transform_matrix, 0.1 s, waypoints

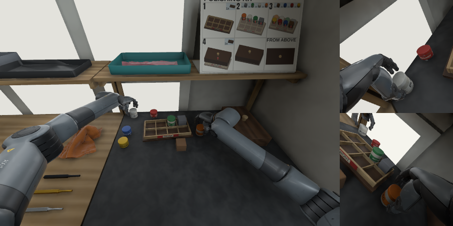R 671 -148 49, 16 7 -98, 91 39 17, 66, tips 16 6 124, 27 88 125, 6 88 125, -13 40 67. L 807 291 57, 22 -9 -97, -90 36 -23, 59, tips 17 -9 124, 27 -84 125, 6 -85 124, -13 -41 67. Base. Head 3 38. Camera 136 4 566, 79 4 -62, 5 -100 0
right matrix: -0.392 0.906 0.159 0.671 0.920 0.385 0.072 -0.148 0.004 0.175 -0.985 0.049; gripper: 0.066; thumb: 0.016 0.006 0.124; index: 0.027 0.088 0.125; middle: 0.006 0.088 0.125; ring: -0.013 0.040 0.067
left matrix: -0.371 -0.903 0.215 0.807 -0.929 0.361 -0.086 0.291 0.000 -0.232 -0.973 0.057; gripper: 0.059; thumb: 0.017 -0.009 0.124; index: 0.027 -0.084 0.125; middle: 0.006 -0.085 0.124; ring: -0.013 -0.041 0.067
base: 0.000 0.000 0.000
head: 0.050 0.665

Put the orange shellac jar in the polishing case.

right matrix: -0.387 0.910 0.152 0.671 0.922 0.381 0.068 -0.147 0.005 0.166 -0.986 0.045; index: 0.028 0.088 0.125
left matrix: -0.358 -0.909 0.215 0.807 -0.934 0.348 -0.081 0.291 -0.002 -0.230 -0.973 0.045; gripper: 0.060; index: 0.027 -0.085 0.125; middle: 0.006 -0.086 0.124
